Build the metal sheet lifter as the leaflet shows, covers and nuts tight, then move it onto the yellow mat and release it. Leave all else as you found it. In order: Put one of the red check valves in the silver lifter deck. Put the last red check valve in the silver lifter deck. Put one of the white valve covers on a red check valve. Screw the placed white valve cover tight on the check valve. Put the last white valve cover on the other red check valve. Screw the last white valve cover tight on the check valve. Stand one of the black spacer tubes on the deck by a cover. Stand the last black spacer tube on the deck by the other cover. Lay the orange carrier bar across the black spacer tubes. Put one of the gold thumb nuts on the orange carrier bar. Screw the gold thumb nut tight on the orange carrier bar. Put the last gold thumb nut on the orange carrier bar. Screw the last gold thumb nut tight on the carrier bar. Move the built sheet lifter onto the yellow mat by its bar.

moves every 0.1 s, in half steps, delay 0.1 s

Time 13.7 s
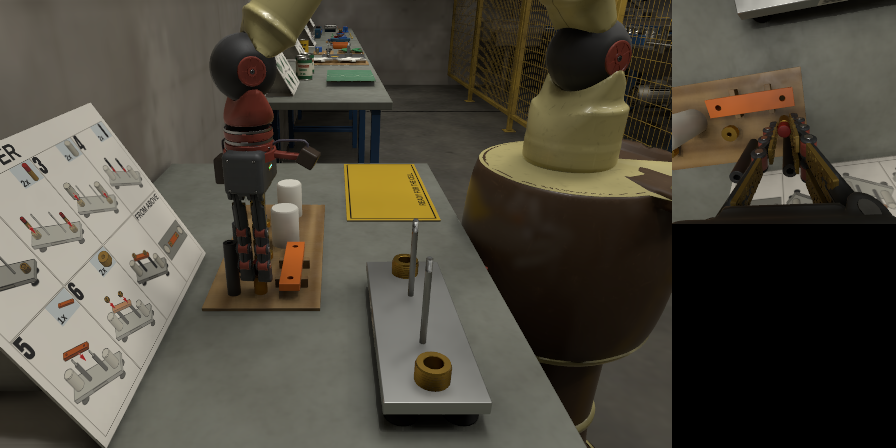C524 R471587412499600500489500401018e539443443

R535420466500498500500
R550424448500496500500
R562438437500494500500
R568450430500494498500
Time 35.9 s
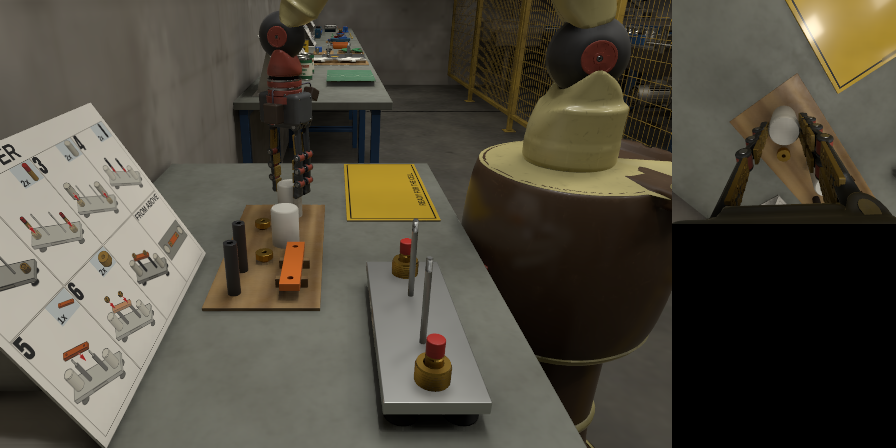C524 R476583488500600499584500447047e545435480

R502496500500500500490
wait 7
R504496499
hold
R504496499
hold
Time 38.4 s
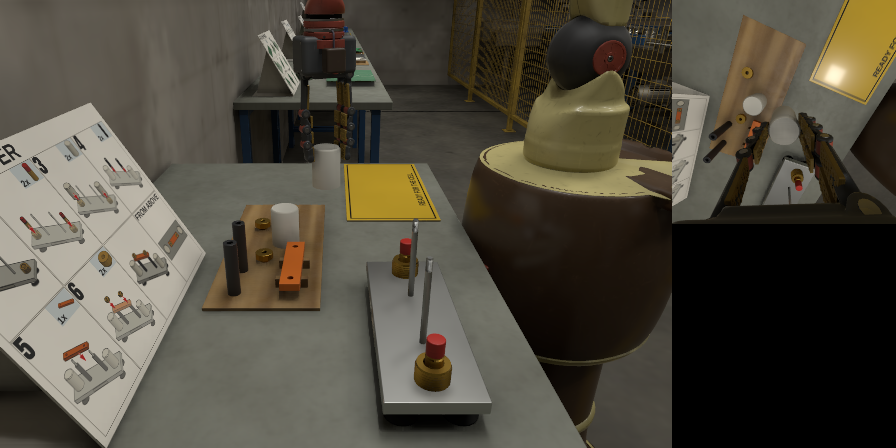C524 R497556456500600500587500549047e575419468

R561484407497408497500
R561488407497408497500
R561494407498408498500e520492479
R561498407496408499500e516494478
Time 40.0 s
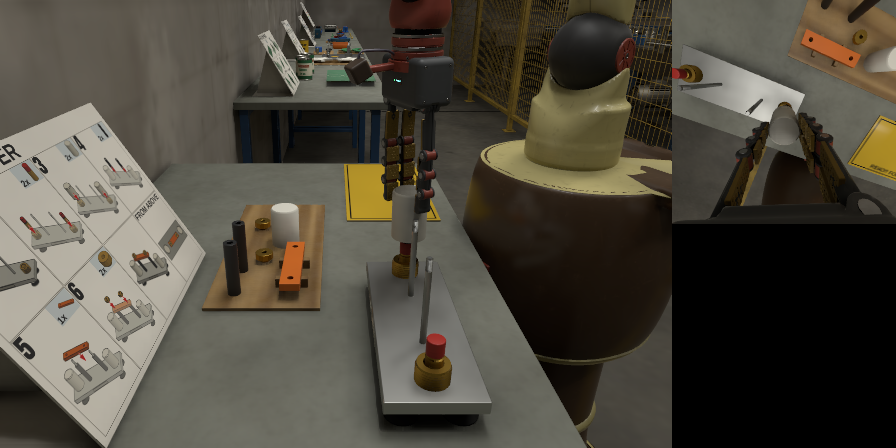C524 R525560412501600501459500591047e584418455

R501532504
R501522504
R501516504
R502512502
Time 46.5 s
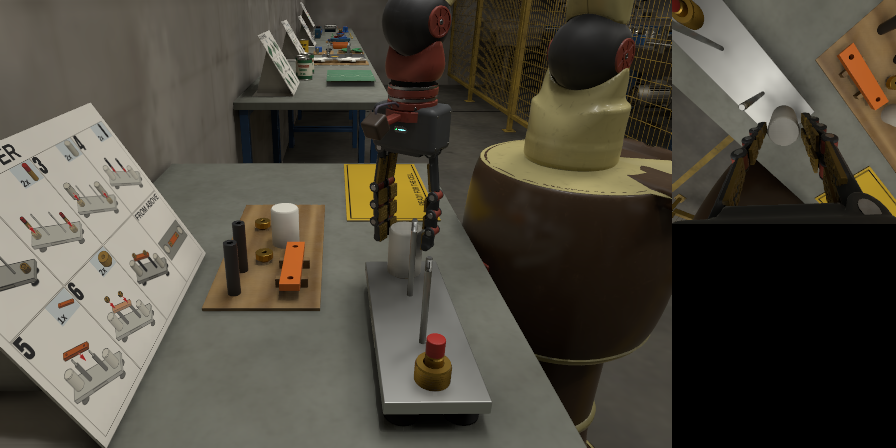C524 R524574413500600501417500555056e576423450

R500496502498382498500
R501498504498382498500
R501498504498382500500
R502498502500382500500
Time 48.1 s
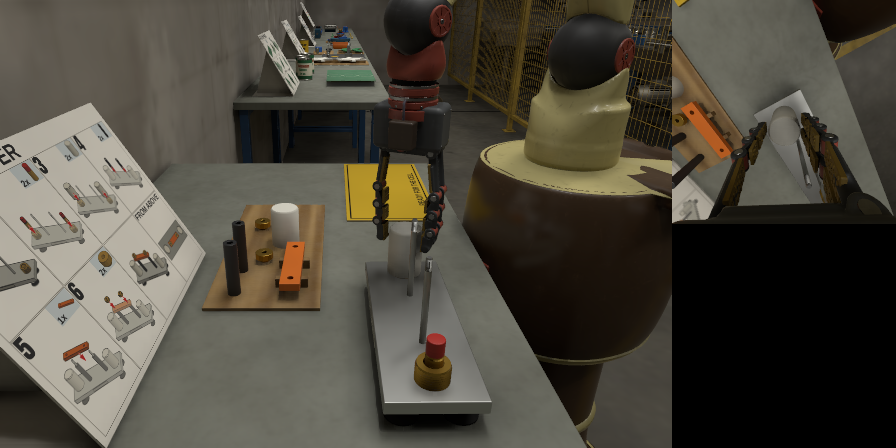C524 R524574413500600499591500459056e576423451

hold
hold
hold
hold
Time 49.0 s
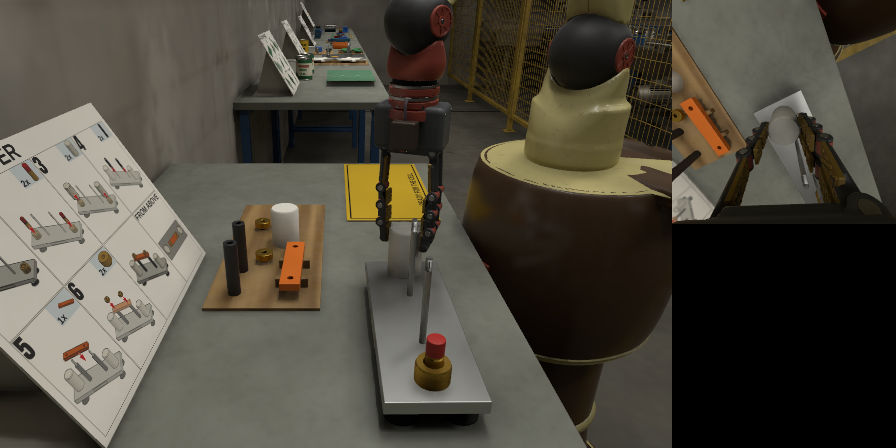C524 R524574413500600499592500461047e576423450

hold
hold
hold
R500498502500548500500
R501498504500596500500
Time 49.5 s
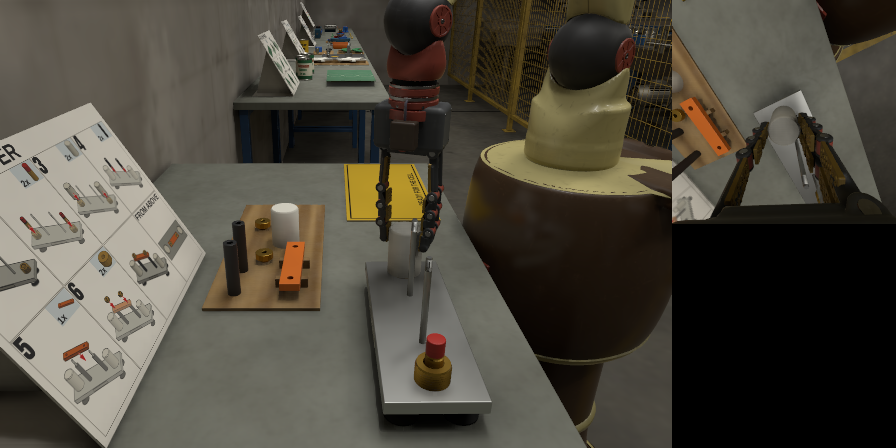C524 R524574413500600499591500458047e576423450

R501498504500616500500
R500498502500618502500
R500498502502618502500
R500498502502618502500
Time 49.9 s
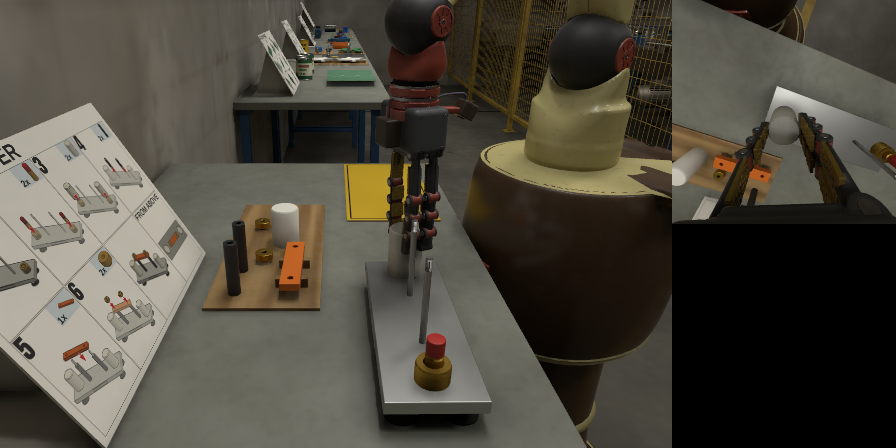C524 R524574413499600499529500404047e576423450

R500498502502618502500
R501498504502618502500
R501498504502618502500
R500498502502620502500
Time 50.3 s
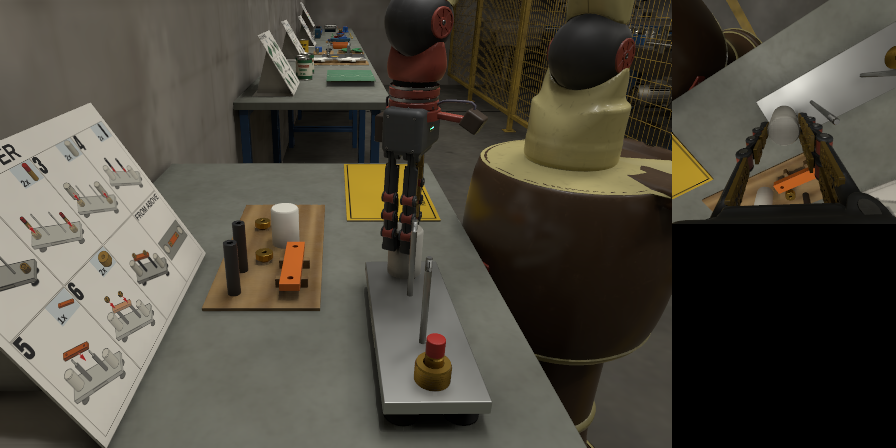C524 R524575413499600500446500416047e576423450

R500498502502620500500
R500496502502618500500
R500496502502618500500
R500496502502618500500
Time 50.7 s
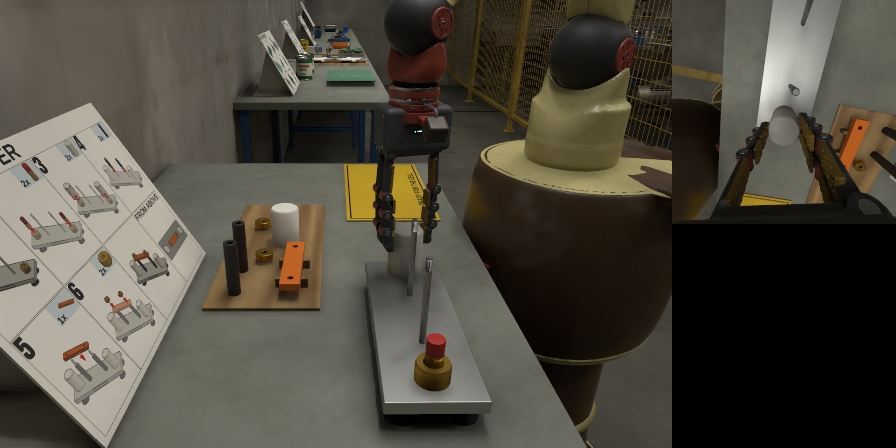C524 R524575413500600501401500487047e576423450

R500496502502618500500
R500498502502610500514
R500496502500570500509
R500496502500528500500
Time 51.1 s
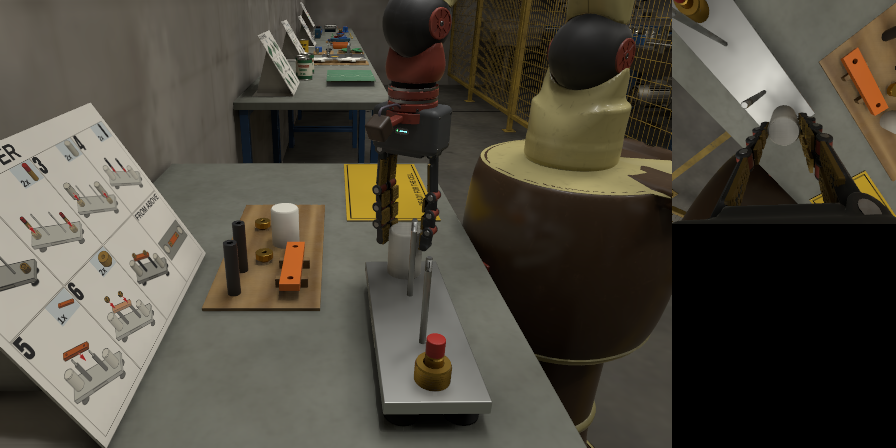C524 R524575413501600501422500562047e576423450

hold
hold
hold
hold
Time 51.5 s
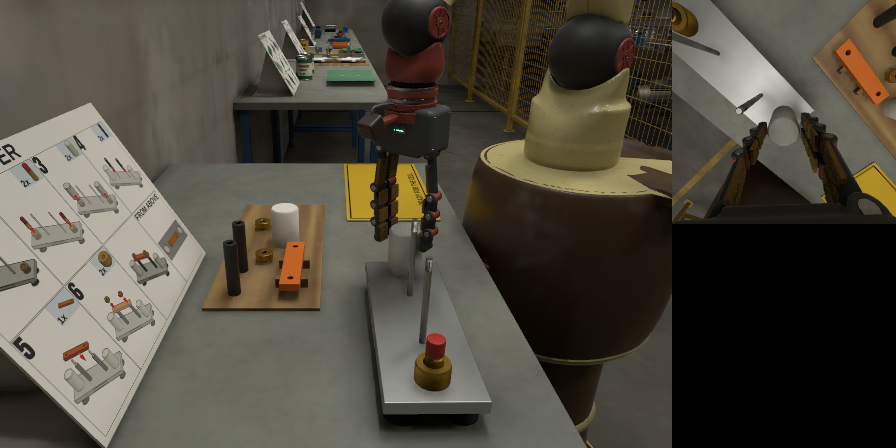C524 R524575413501600501425500567056e576423450

hold
R501498504500492500500
R501498504500452500500
R500498502500408500500
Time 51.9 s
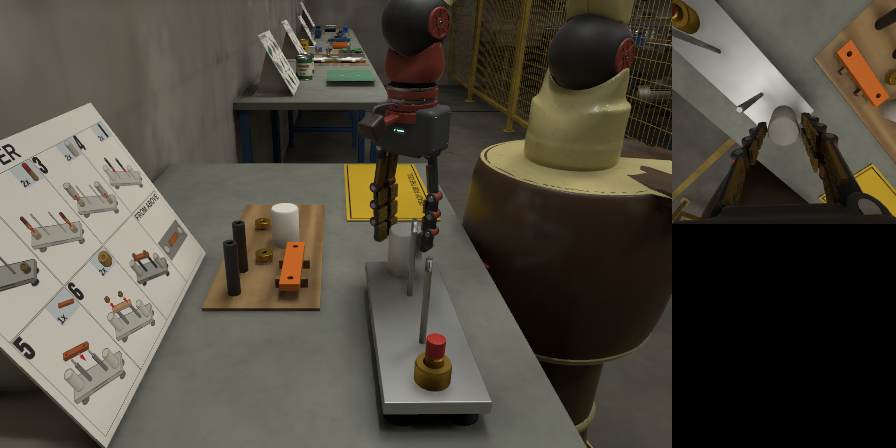C524 R524575413501600501422500562056e576423450

R500496502498386500500
R500496502498382498500
R503496503498382498500
R503498503500382500500
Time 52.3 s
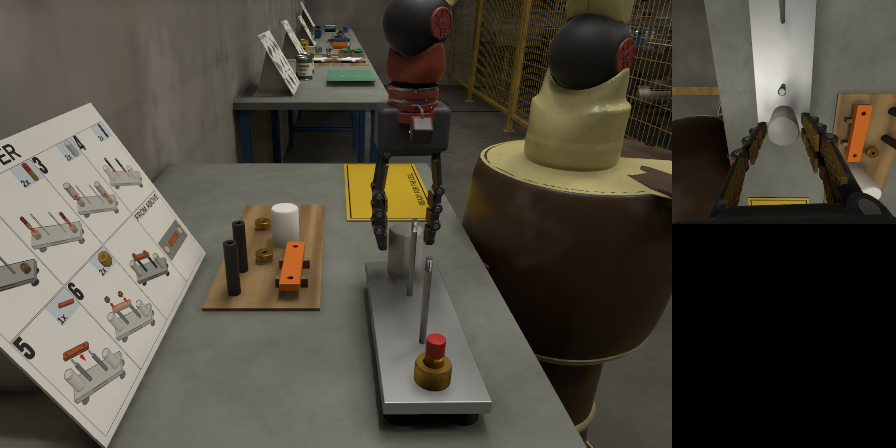C524 R524575413500600501401500485056e576423450

R501498504500382500500
R500498502498382500500
R500496502498382498500
R501496504500382498500
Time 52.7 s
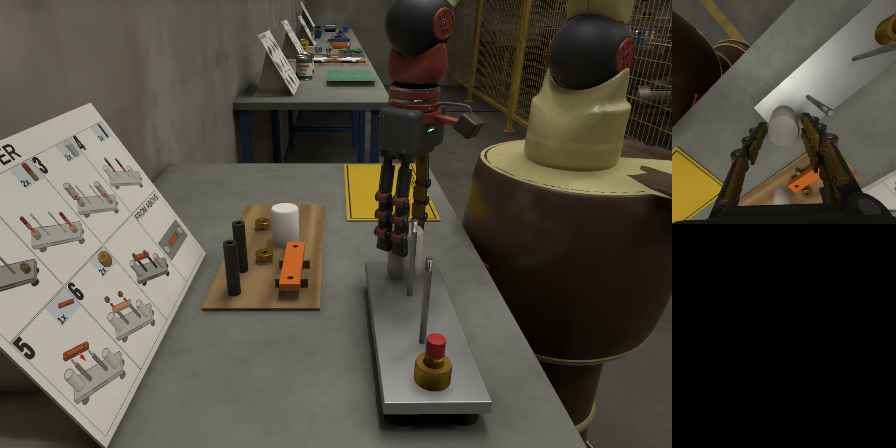C524 R524575412499600500447500415056e576423450

R501496504500382500500
R502498502498382500500
R502498502498380500500
R500496502498380498500
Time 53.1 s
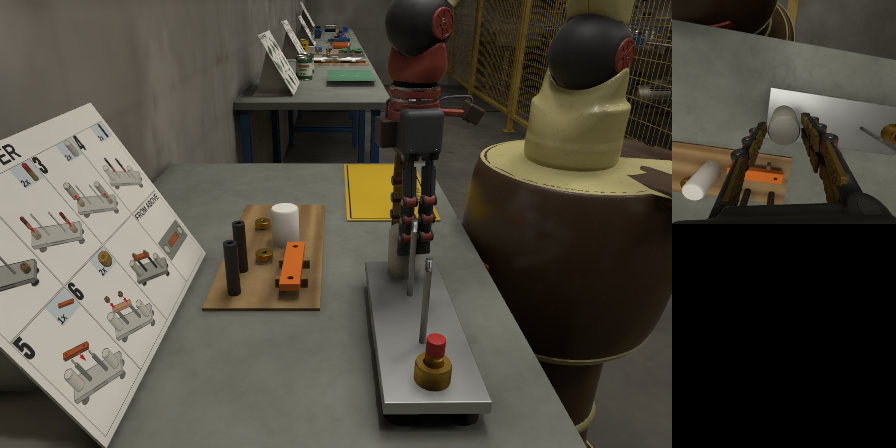C524 R524575412499600500531500405056e576423450

R501496504500382498500
R500498502500390500483
R502498502498430500500
R502496502498474500500
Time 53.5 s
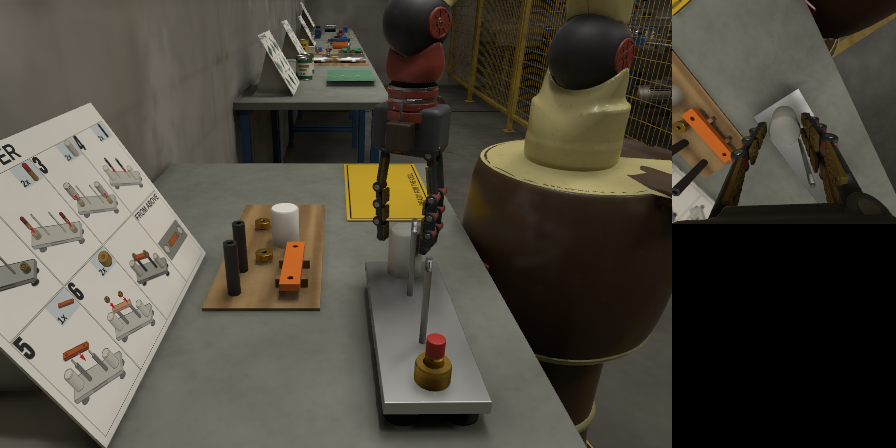C524 R524575412500600499590500457056e576423450

R501496504
hold
hold
hold
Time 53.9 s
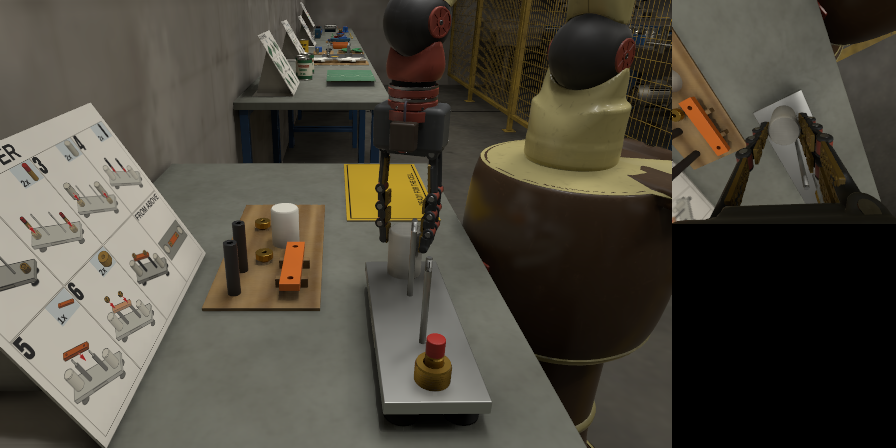C524 R524575412500600499592500461047e576423451

hold
R501498504500550500500
R501498504502598500500
R501498504502620500500
R501498504502622502500
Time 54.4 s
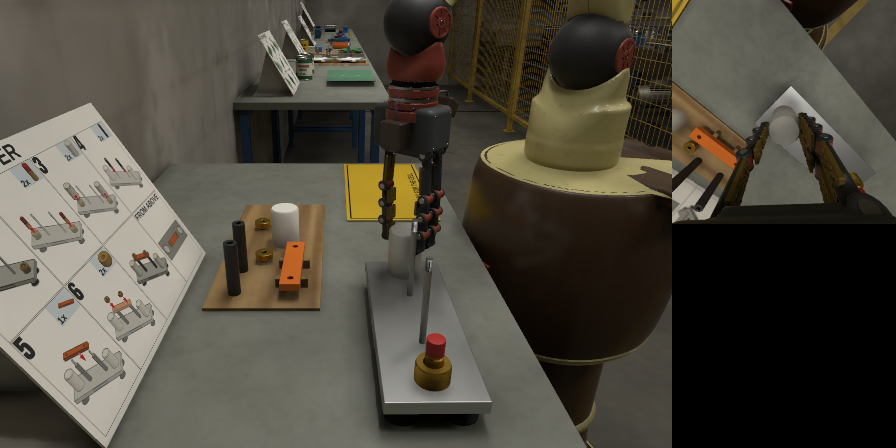C524 R524575413500600499566500425047e576423451

R501498504502622502500
R500498502502620502500
R500498502502620502500
R500498502500622502500
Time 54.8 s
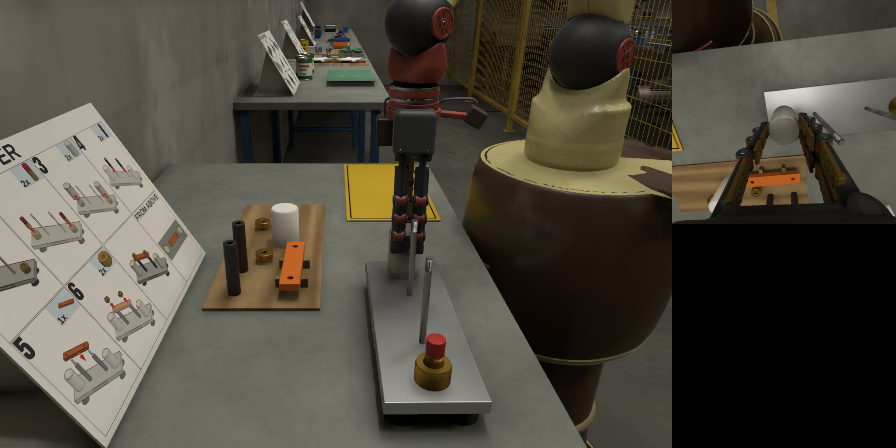C524 R524575413499600500483500401047e576423450

R500498502500622500500
R500498502500622500490
R500498502502622502500
R500498502502620502500
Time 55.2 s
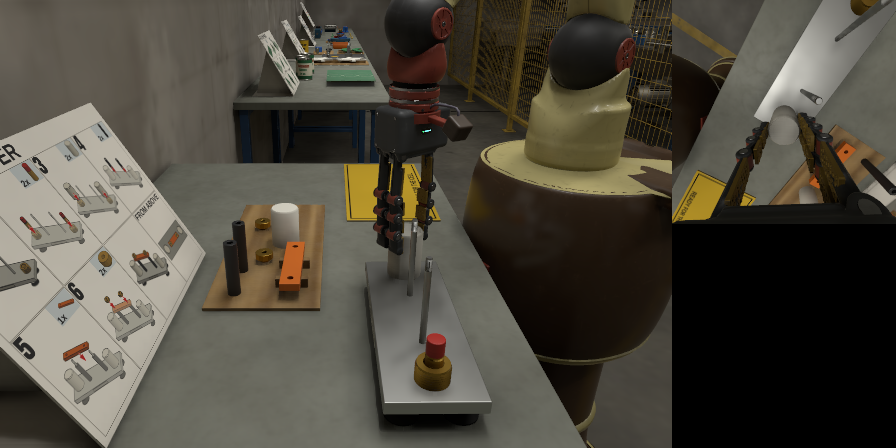C524 R524575413500600500413500451047e576423450

R500498502502606500500
R500498502500592500500
R500498502500578502500
R498498502500566502500
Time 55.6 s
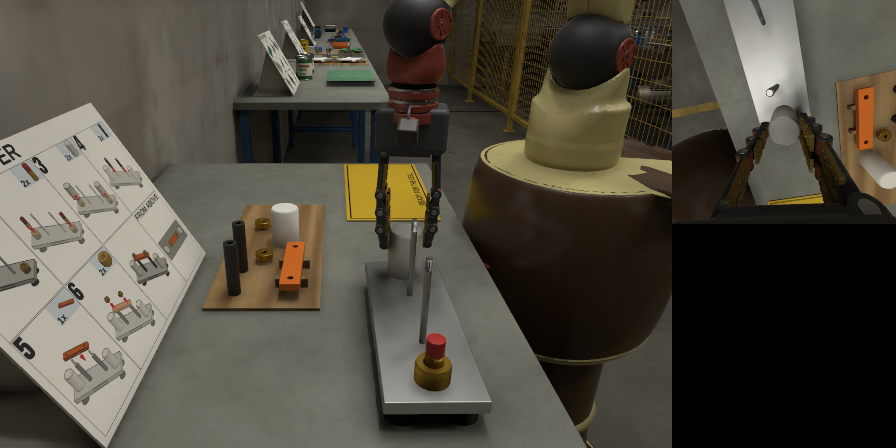C524 R524575413500600501403500523047e576423450

R498498502500556500500
R498498502500548502500
R498498502500538502500
R498498502500530502500
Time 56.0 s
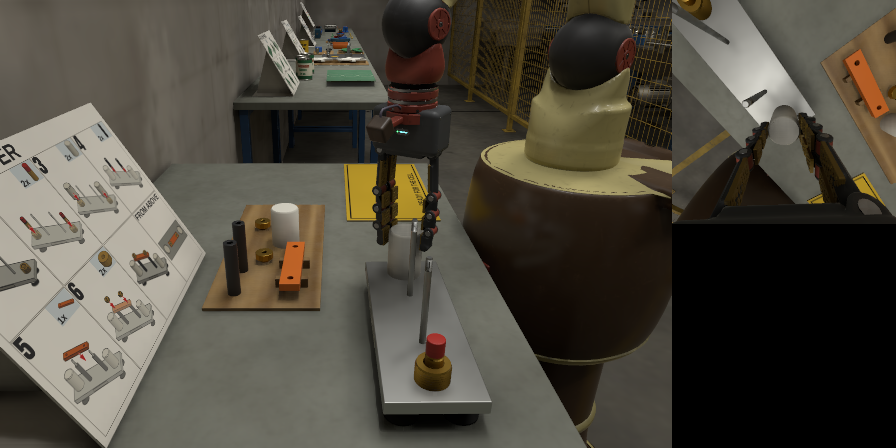C524 R524575413501600501418500557047e576424450

R498498502500520500500
hold
hold
R501496504500500500500
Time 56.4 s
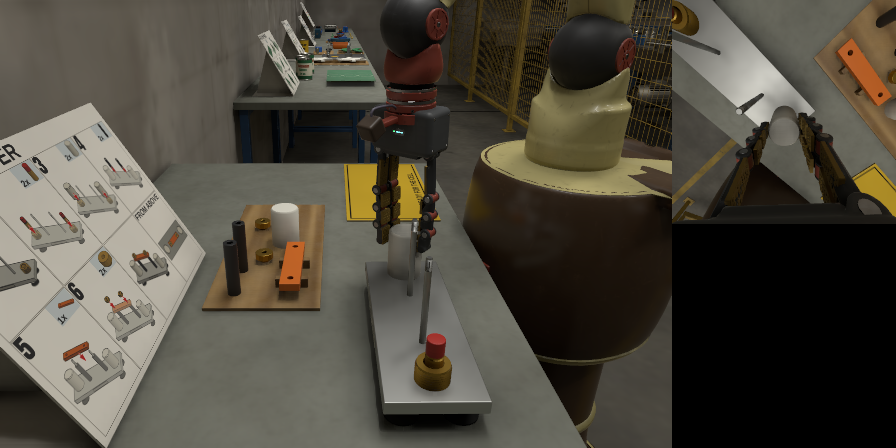C524 R524575412501600501425501566047e575424450

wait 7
R501496504500500500515
R501496504500500500511
hold
hold
R502498502
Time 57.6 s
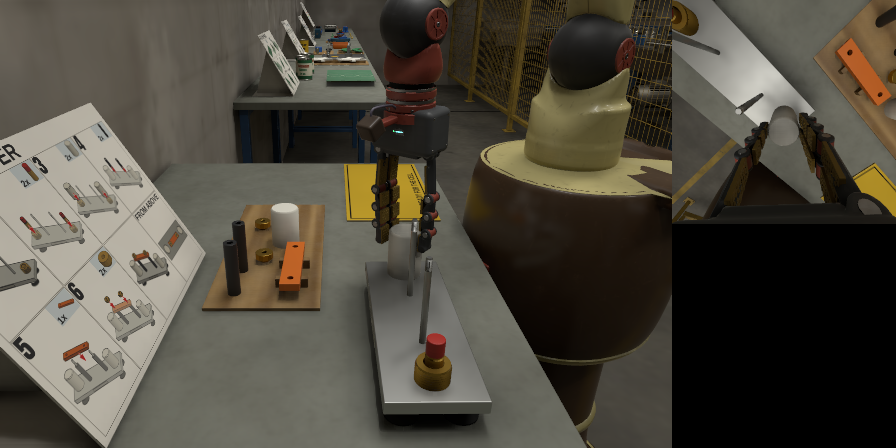C524 R524575413501600501425501566053e575424450

hold
hold
R500482502500500502500
R501460504
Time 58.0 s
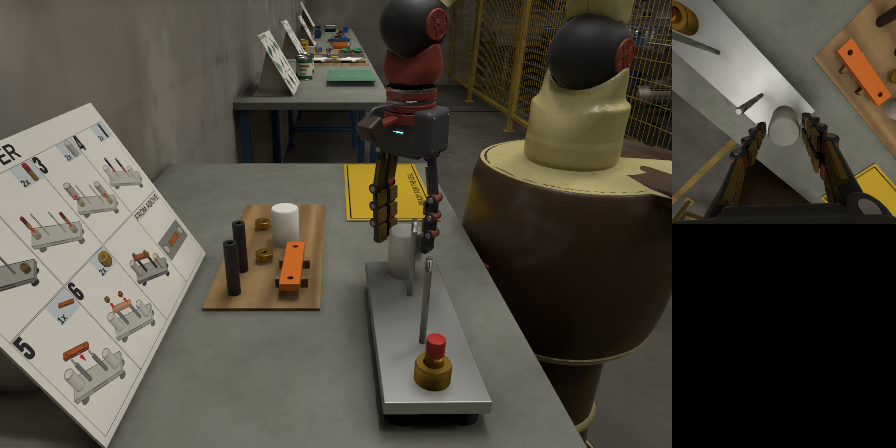C524 R524575412501600501425501566058e575424450

R499438506500498502500
R498428509500494500505
R480430521500470498500
R456444541500434498500
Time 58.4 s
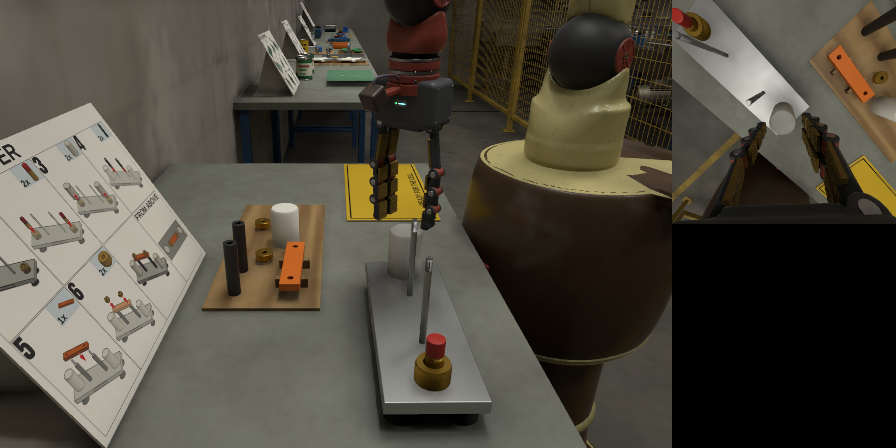C524 R524564413500600501424499565058e582419455

R437464557500410498500
R432480564500402500500
R432490564500398500503
R432496564500398500500
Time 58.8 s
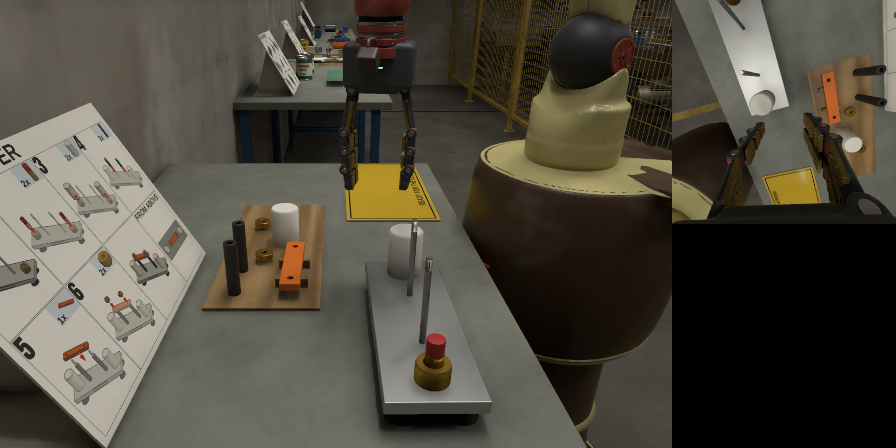C524 R512556423500600501401500513063e582418459

R433504566500398500500
R432510564500398502500
R432514564498398502500
R431522567498396502500
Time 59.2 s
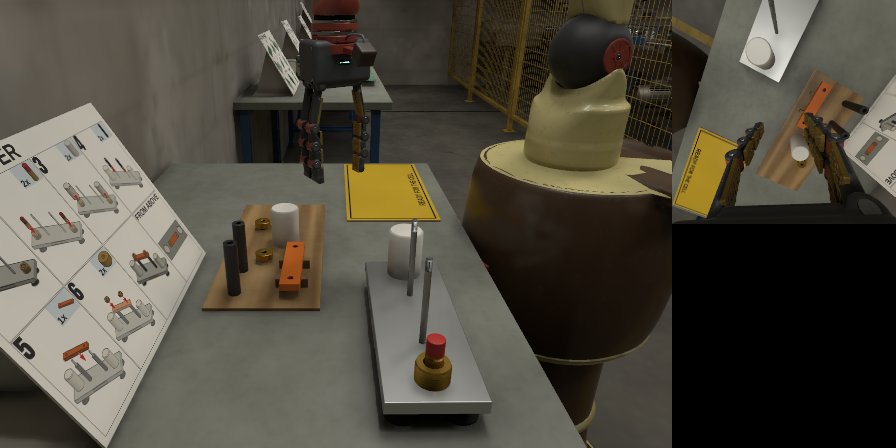C524 R498557436500600500419500442066e573420461

R429530569500394502505
R433544566500398502500
R439556559500408502500
R460558542500434502500
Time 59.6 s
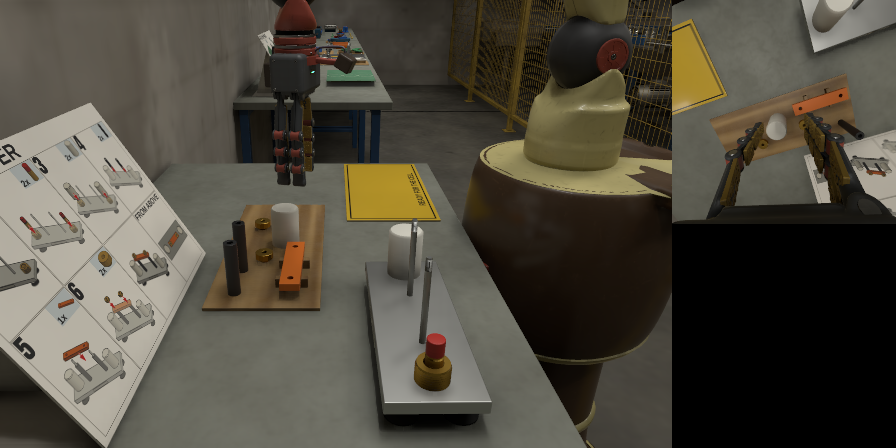C524 R483563450500600499481499402066e560425464

R480550523501464504505
R495530507501486504500
R500508502500496502497
R502498500
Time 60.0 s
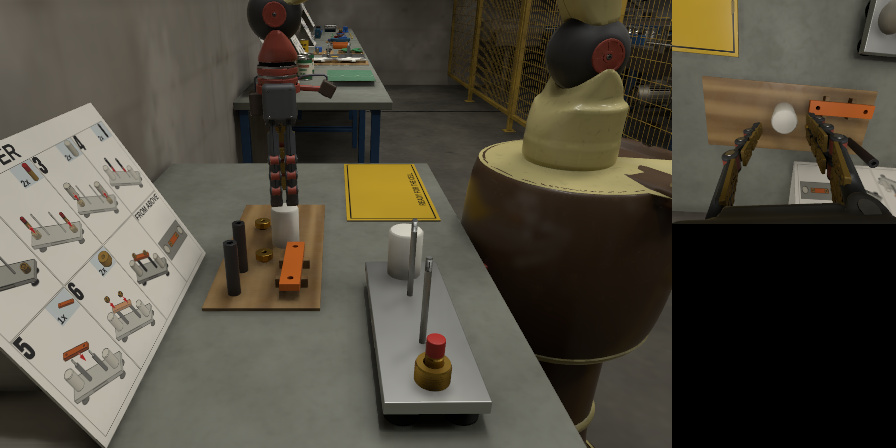C524 R476574455500600499513499401071e551431465

hold
R502500500502500502507
hold
hold
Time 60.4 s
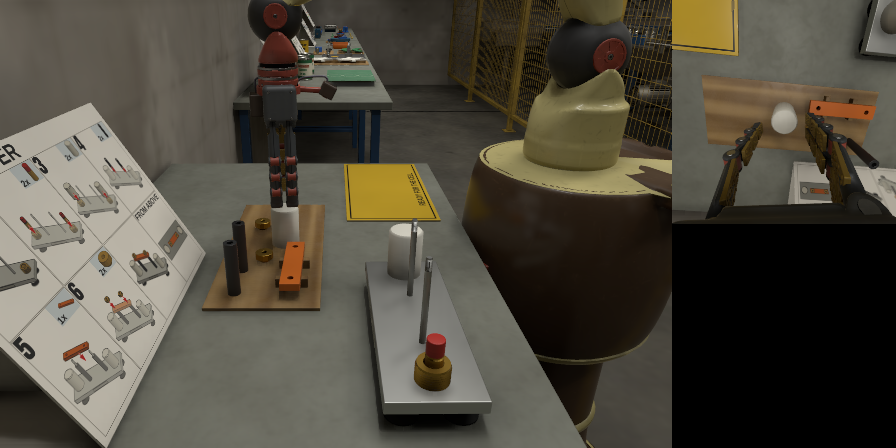C524 R476574455499600500514500401068e551431465

R502496502
hold
hold
hold
R502518502498502500496
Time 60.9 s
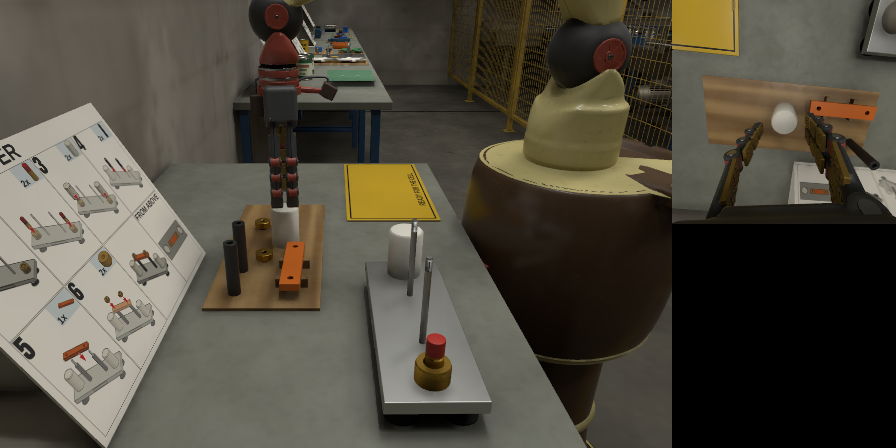C524 R476574455499600500514500401068e551431465

R502536502498502500493
R502544502500500500500
R500532500
R502516502
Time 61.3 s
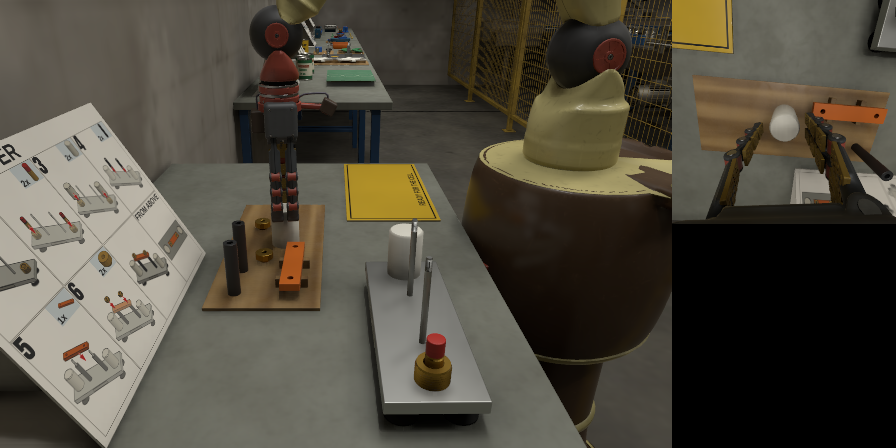C524 R476582455499600500513500401067e547434465

hold
R502496502
R502498500500500500479
hold
